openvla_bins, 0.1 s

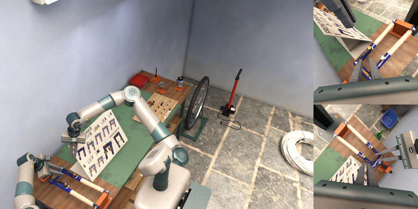R -486 296 1591, -19 81 55, -98 -10 -19, 8. L -578 397 1622, 36 40 84, 40 75 -53, 25. Base. Camera 1568, 6 -75 -66

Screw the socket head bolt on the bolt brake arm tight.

126 141 134 134 122 117 1 126 125 135 138 126 103 49 128 128 128
